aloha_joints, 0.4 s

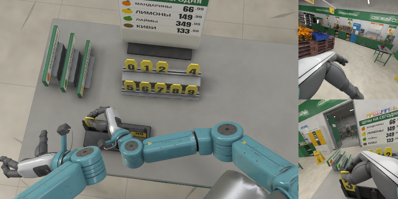R joints 56 -7 -84 74 -11 -68 146, 538 172 192, 47 68 -57, 83 -56 2, 0, tips 15 38 124, 20 52 126, 5 53 125. L joints -24 141 37 136 -105 100 20, 434 348 457, 77 21 -61, 27 -96 0, 96, tips 15 12 123, 21 -106 124, 4 -106 125. Torso joints 392. Base. Camera 92 145 1440, 33 -13 -94, -37 -93 0
[-0.419, 2.464, 0.640, 2.373, -1.838, 1.737, 0.349, 1.00, 0.015, 0.012, 0.123, 0.021, -0.106, 0.124, 0.004, -0.106, 0.125, 0.975, -0.115, -1.462, 1.291, -0.198, -1.183, 2.550, 0.00, 0.015, 0.038, 0.124, 0.020, 0.052, 0.126, 0.005, 0.053, 0.125, 0.392, 0.000, 0.000, 0.000]

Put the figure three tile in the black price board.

[-0.420, 2.464, 0.641, 2.373, -1.838, 1.737, 0.349, 1.00, 0.015, 0.012, 0.123, 0.021, -0.106, 0.124, 0.004, -0.106, 0.125, 0.958, -0.121, -1.467, 1.263, -0.219, -1.161, 2.564, 0.00, 0.016, 0.048, 0.121, 0.020, 0.045, 0.123, 0.005, 0.051, 0.124, 0.392, 0.000, 0.000, 0.000]
